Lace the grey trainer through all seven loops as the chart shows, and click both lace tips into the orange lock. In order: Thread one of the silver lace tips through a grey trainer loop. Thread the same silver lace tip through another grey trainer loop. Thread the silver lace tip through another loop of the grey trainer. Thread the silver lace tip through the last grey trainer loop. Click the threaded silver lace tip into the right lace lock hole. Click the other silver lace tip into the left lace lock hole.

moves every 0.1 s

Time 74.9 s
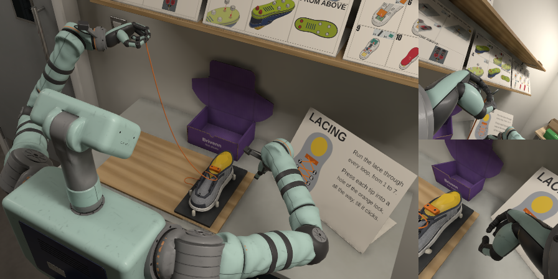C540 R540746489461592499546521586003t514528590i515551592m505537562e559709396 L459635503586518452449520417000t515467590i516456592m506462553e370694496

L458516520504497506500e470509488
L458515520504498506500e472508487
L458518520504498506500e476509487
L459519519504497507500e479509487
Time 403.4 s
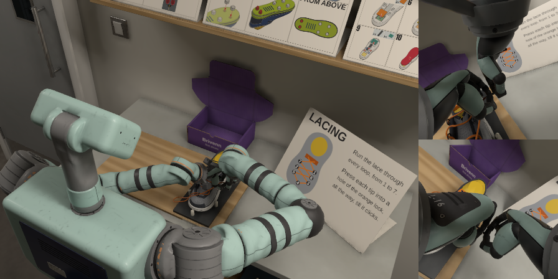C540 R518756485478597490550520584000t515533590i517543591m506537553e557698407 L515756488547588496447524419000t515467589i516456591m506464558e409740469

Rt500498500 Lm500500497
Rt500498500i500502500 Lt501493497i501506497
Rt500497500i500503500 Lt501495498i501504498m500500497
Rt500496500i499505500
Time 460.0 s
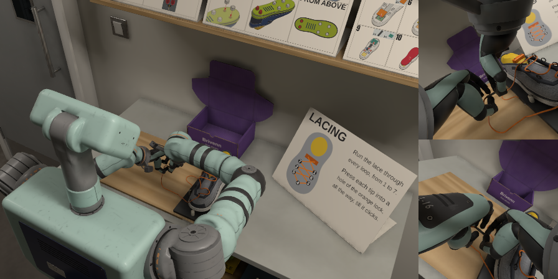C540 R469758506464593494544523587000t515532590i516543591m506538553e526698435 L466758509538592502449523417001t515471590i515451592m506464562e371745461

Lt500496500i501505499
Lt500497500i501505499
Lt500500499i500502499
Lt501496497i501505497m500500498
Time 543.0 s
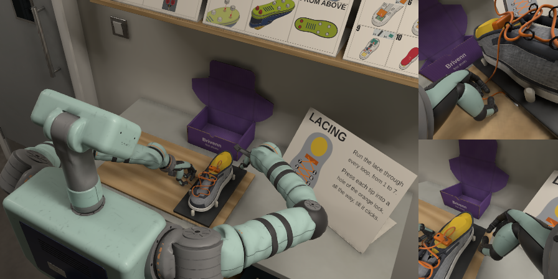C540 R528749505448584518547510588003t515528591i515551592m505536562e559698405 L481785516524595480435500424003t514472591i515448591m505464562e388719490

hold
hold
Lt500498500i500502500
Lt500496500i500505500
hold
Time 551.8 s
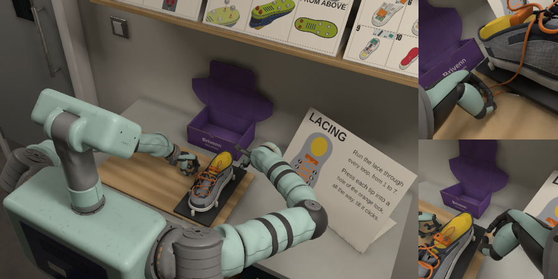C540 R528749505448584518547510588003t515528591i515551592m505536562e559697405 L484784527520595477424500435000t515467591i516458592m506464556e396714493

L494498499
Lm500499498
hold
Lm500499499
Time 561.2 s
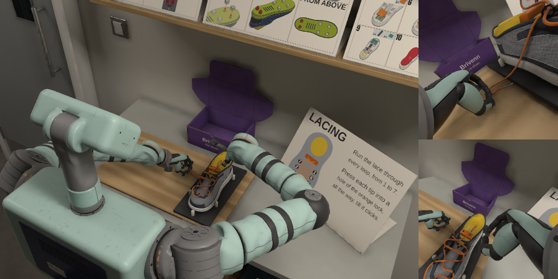C540 R513740499459590513547508588003t515528591i515551592m505536562e558690408 L478784527534594490440514421000t515461590i515452592m505462552e384722488

R470494500497500495500 L490498488504496495500t502487490i503514491
R469496503498499495500 L490499485503496496500t503485489i504515490e483517484
R468499505498499496500 L489499483503496496500t503484488i504516489e484517483
R469502507498499496500 L489498482504497496500e484517482
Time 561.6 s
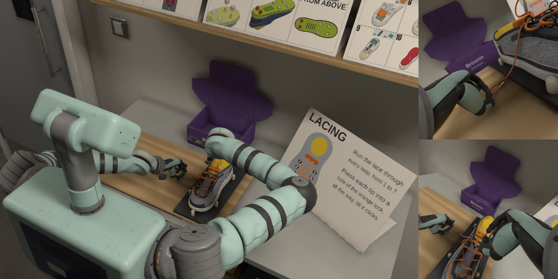C540 R499739500465593510547508588003t515528591i515551592m505536562e552689417 L474783521540592498446522419000t515461590i515452592m505462552e376730481

R470504507498500496500 L490498483503497497500
R472508506499500496500 L491498486502497497500
R474512506499499497500 L491498488503497497500
R478520505499499497500e478509516 L490498491503497498500t502486490i503514491
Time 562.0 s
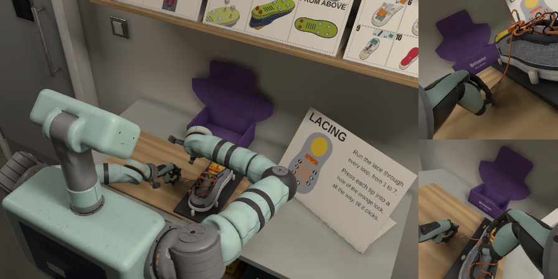C540 R487743503470595507546508588003t515528591i515551592m505536562e542690427 L470783515544590504451528417000t515461590i515452592m505462552e370736473

R481528504499500497500e478514513 L489498494502498498500t503484488i504516489
R484535504499500498500e479520509 L489499497502498498500t502488491i503513492
R487540503500500498500 L489499499502498498500t501492495i502509495
R490542502500500498500 L492499499501498498500t501493495i502508495
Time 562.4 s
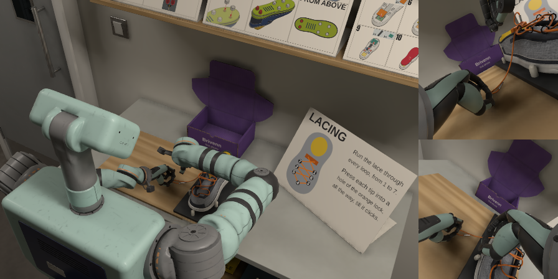C540 R479759505474596505547508588003t515528591i515551592m505536562e532698431 L465782514547588508455532417000t515461591i515452592m505462552e365738468

R491541502500500498500 L495499499
R493534501500500498500 L498498499
R496525501
R498513500
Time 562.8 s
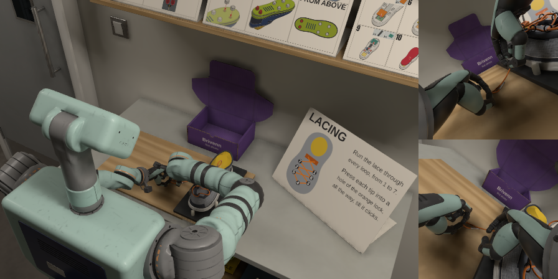C540 R476773507476597504547508588003t515528591i515551592m505536562e524708432 L464782515547588509456532416000t516461591i516452592m505462552e364738467

hold
R500499498
hold
hold
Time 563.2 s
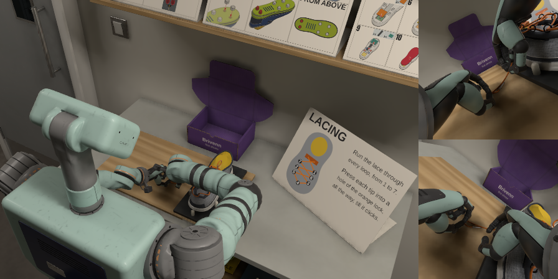C540 R476775507477597504547507588003t515528591i515551592m505536562e524708432 L464782514547588509456532416000t516461591i516452592m505462552e364738467

hold
hold
R502498498
hold
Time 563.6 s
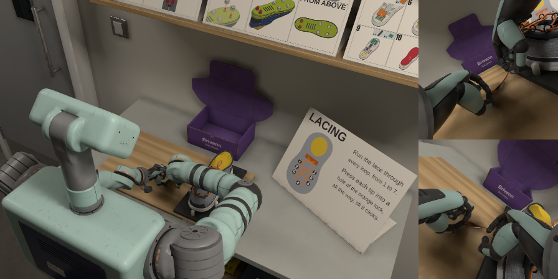C540 R476775507477597504547507588003t515528591i515551592m505536562e524708431 L464783514547588509456532416000t516461591i516452592m505462552e364738467

hold
hold
hold
hold
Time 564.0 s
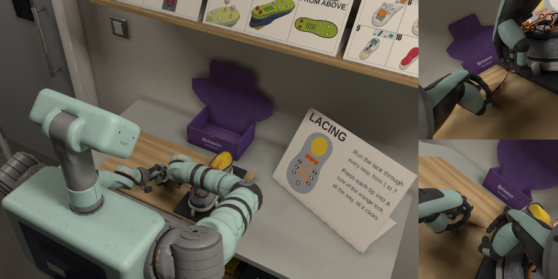C540 R476775507477597504547507588003t515528591i515551592m505536562e524708431 L464782514547588509456532416000t516461591i516452592m505462552e364738467

hold
hold
hold
hold
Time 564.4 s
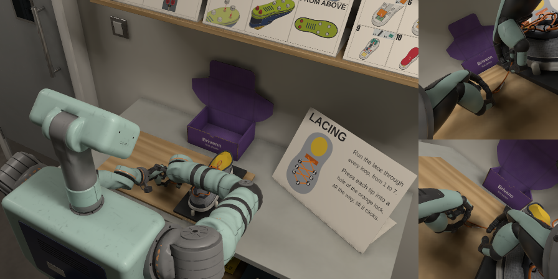C540 R476775507477597504547507588003t515528591i515551592m505536562e524708431 L464782514547588509456532416000t516461591i516452592m505462552e364738467

L501498499500505501500
L501498499499511502500
R501499499 L500498500499513503500t501491495i501509495
L500498501499513503500t501490494i501511494
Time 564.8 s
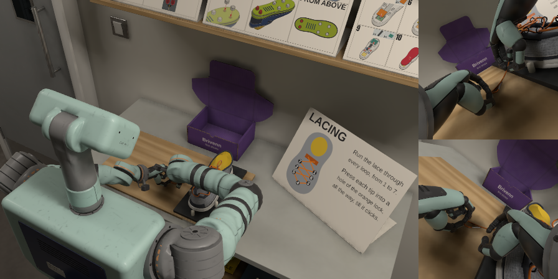C540 R476775507477597504547507588003t515528591i515551592m505536562e524708431 L464783514546589502444530423000t516461591i516452592m505462552e363732474

L500498500498513502500t501488492i501512493
L500499499498513503500t502487490i502514491
L500498499498514503500t502485489i502515490
L500498500498514503500t502484487i502516488
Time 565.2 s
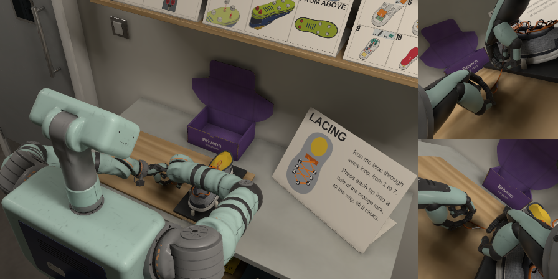C540 R476776507477597504547507588003t515528591i515551592m505536562e524708431 L464783514542590491429526435000t515461591i515452592m505462552e365719484

L500498500498513503500
L500498500499513503500
L500498500499511503500t503484488
L500498500499507502500
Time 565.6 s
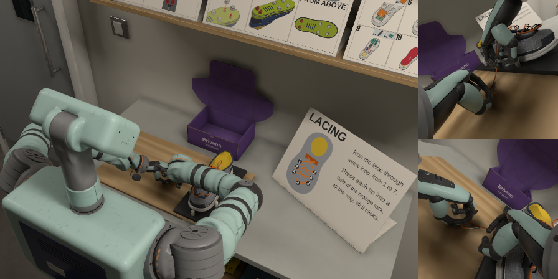C540 R476776507477597504547507588003t515528591i515551592m505536562e524708431 L463783515536592482417522449000t515460590i515452592m505462552e372705494

Lt502487490i503514490
Lt501491494i502511494
L500498498500501501500t501493496i502508496
L500498498i501508495
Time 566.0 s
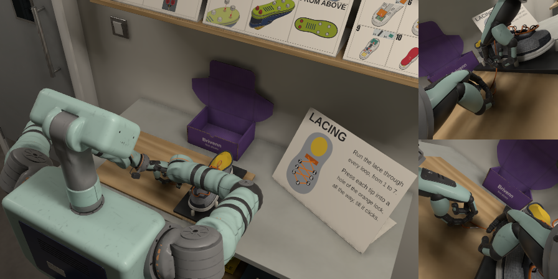C540 R476776507477597504547507588003t515528591i515551592m505536562e524708431 L463783515534592481415521451000t515460590i517453592m505462552e375702495

hold
Lt502491494i501509494
Lt502490493i502511493
Lt502490492i502512492
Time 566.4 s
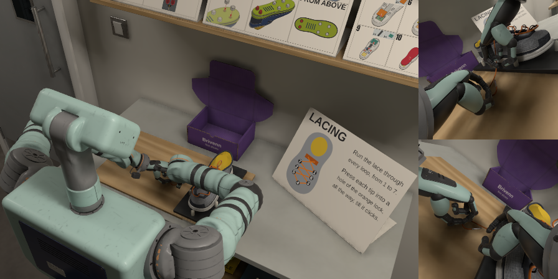C540 R476776507477597504547507588003t515528591i515551592m505536562e524708431 L463783515534592480415521451000t515460590i518453592m505462552e375701496

Lt503489491i501513491
Lt503488490i501514491
Lt504487490i502515490
Lt503492493i502510494m500499498
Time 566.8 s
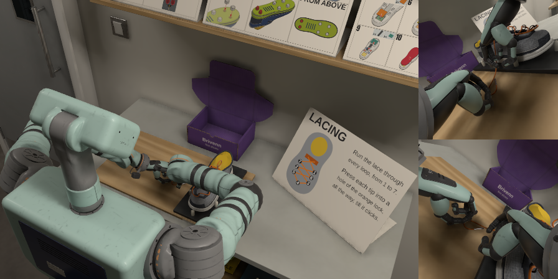C540 R476776507477597504547507588003t515528591i515551592m505536562e524708431 L463783515534592480415521451000t513460590i516454591m505462552e375701496

Lt503496496i502505496
Lt502501499i501500499
Lt501502500i500499500m500501501
Lm500502503
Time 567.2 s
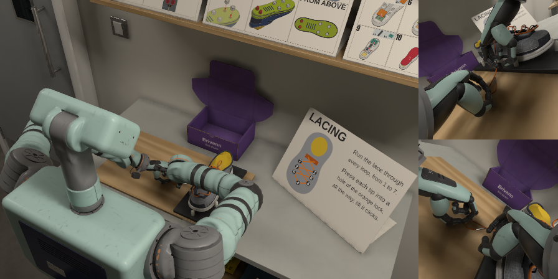C540 R476776507477597504547507588003t515528591i515551592m505536562e524708431 L463783515534592480415521451000t514462589i517453591m505461551e375701496

Lm500502505
Lt501499499i501502499
Lt502492495i502508495m500500503
Lt503487491i503513491m500500501
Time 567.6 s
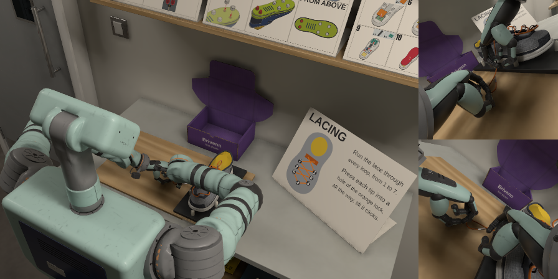C540 R476776507477597504547507588003t515528591i515551592m505536562e524708431 L463783515534592480415521451000t514462589i518454591m505463556e375701496

Lt502489492i501511493m500500498
Lt502493496i500506497
Lt502498499i501501500
Lt501502501i500498501m500500498
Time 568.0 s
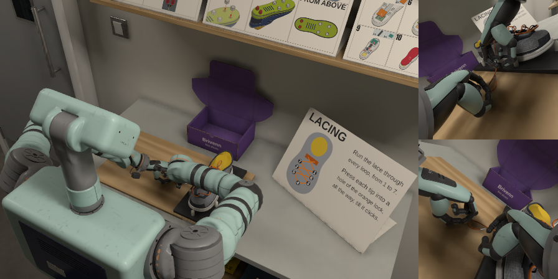C540 R476776507477597504547507588003t515528591i515551592m505536562e524708431 L463783515534592480415521451000t514462589i517454590m505463554e375701496

Lt500502500m500499500
Lm500500501
Lt501496498i501504498m500500503
Lt502490494i501510494
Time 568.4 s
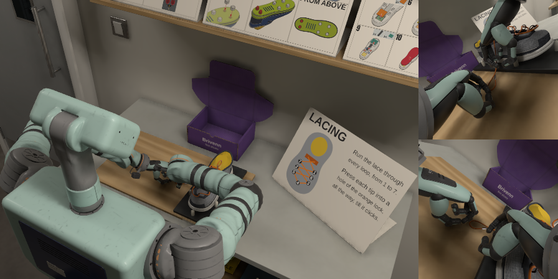C540 R476776507477597504547507588003t515528591i515551592m505536562e524708431 L463783515534592480415521451000t514464589i516452591m505463554e375701496

Lt503486491i503513491m500499500
Lt502489493i501510494m500500498
Lt502494496i501505497
Lt502499499i501501500m500500498
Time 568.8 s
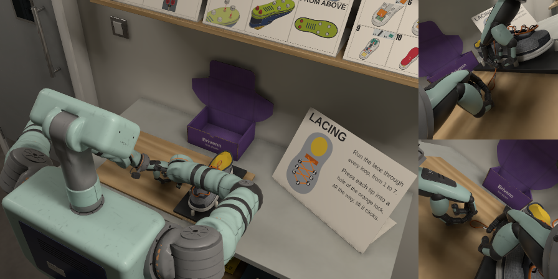C540 R476776507477597504547507588003t515528591i515551592m505536562e524708431 L463783515534592480415521451000t513462588i516454590m505463554e375701496

Lt501502501i500498501m500500498
Lm500499500
Lt500501500i500499500m500500502
Lt501497498i501503498m500500504
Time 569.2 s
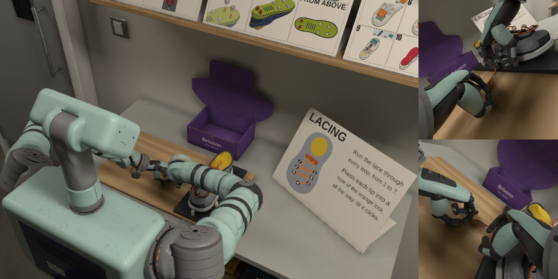C540 R476776507477597504547507588003t515528591i515551592m505536562e524708431 L463783515534592480415521451000t514464589i516452591m505462553e375701496

Lt502490494i502509494m500501503
Lt503486490i502513491m500500501
Lt502490494i500509495m500500498
Lt501495497i497504498
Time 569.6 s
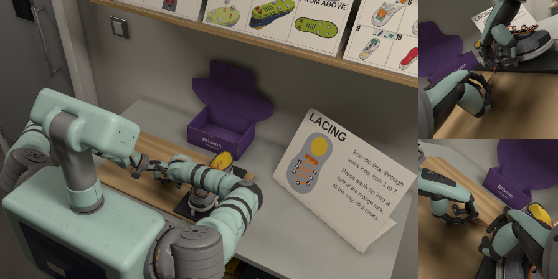C540 R476776507477597504547507588003t515528591i515551592m505536562e524708431 L463783515534592480415521451000t513461588i518455589m505463556e375701496

Lt503500500i501500500m500500498
Lt503502501i501498501m500500498
Lm500499500
Lm500500502
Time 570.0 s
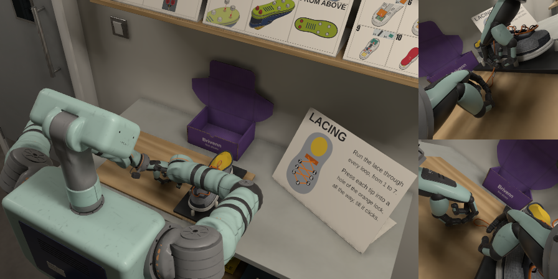C540 R476776507477597504547507588003t515528591i515551592m505536562e524708431 L463783515534592480415521451000t514463589i517452591m505462554e375701496

Lt501496498i501504498m500500503
Lt501491494i501509495
R501487498e503491503 L501496498t501494496i501507496m500500502
R503471498 L501493498t500503499i499501499m500501504
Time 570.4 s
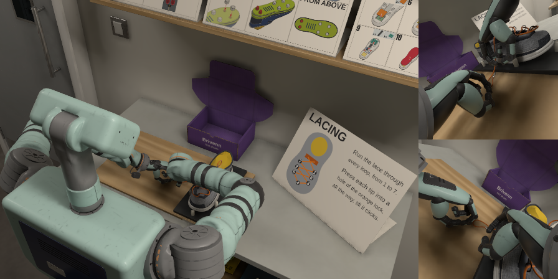C540 R476772507477597505547507588003t515528591i515551592m505536562e525707432 L463782515534592481415521451000t514462588i519455590m505463557e375701496

R506459498 L500494498t499511501i497494501m500501506
R507453497 Lt500512502i498491502m500500505
R510452496 Lt500509502i498493502
R515455495e517471498 Lt500504501i499497501
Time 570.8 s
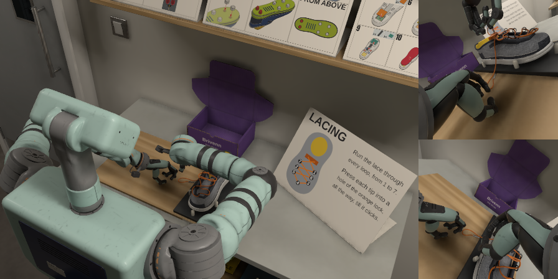C540 R480752506477597505547507588003t515528591i515551592m505536562e532696432 L463781515534592481415521451005t514473590i516447592m505463562e374700496

R523463493500500501500 L502498499499498500500t500501501
R532470490501500503500 L503498499499494500500t500499500i499501500
R540477488502500506500 L506498499498489502500
R545483487503501508500 L509498499497484503500
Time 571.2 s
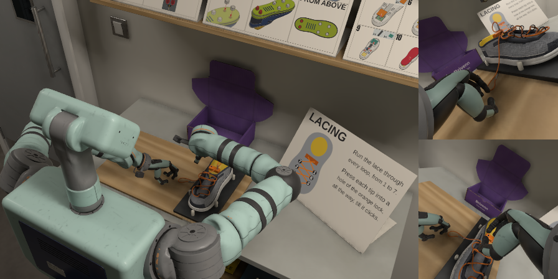C540 R495741502470595508547507588003t515528591i515551592m505536562e545688424 L465781515534592482422518441005t514473590i515448592m505463562e373704494

R546489488503501509500 L511498499496479503500
R542493491503501509500 L511498500495476503500t501499500i500501500e501532486
R536499496503501508500 L511498501495475504500
R531506500503500507500 L512498502495474504500
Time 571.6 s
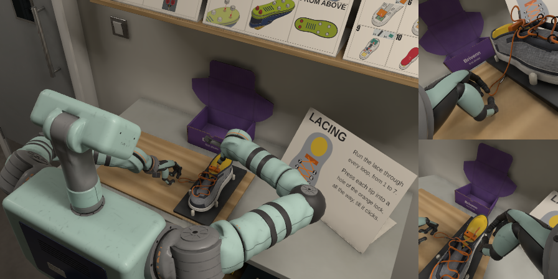C540 R511739500460591512547509588003t515528591i515551592m505536562e557690411 L469781516535593486443509418004t515472590i515448592m505463562e373717489

R528510504503500506500 L511498501496476503500
R526513506502501505500 L510498501497479503500
R524515506502501505500 L508498500497483503500
R521515506503501505500 L506498499498489502500
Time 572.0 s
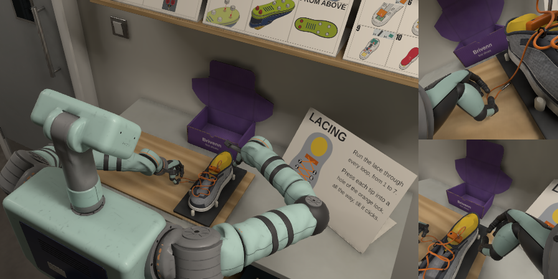C540 R524746503451586515546511588003t515528591i515551592m505536562e559694406 L474781517534594491473500404003t515472590i515449592m505463562e380725485

R517513505502501504500 L503498499499494501500
R512510505502501503500
R507505503
hold
